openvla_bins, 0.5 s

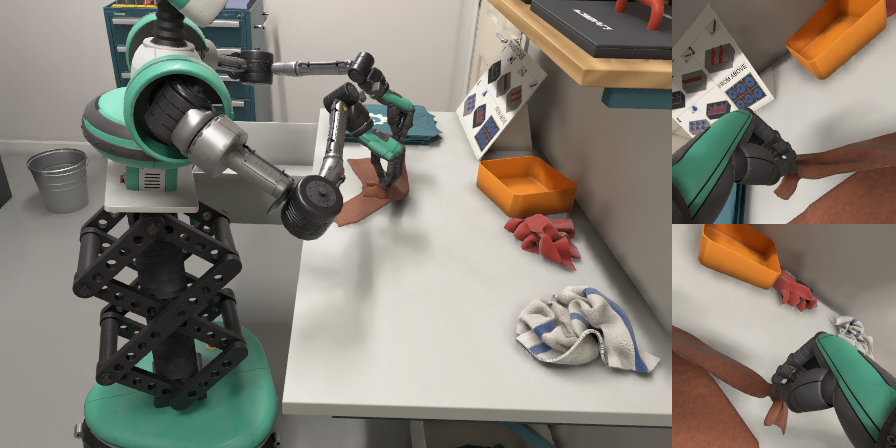R 119 -101 1381, 1 86 50, 96 13 -24, 0, tips 16 39 125, 22 52 126, 3 46 125, -12 47 122, -28 49 109. L 174 -240 1610, 2 85 52, -98 12 -14, 0, tips 15 -39 125, 22 -52 126, 3 -47 125, -12 -47 122, -28 -49 110. Base. Camera 1520, 2 -86 -51

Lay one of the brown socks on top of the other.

66 152 156 127 128 127 0 128 128 128 128 128 128 128 128 128 128 128 128 128 128 128 67 152 156 128 129 127 0 128 128 128 128 128 128 128 128 128 128 128 128 128 128 128 128 128 128
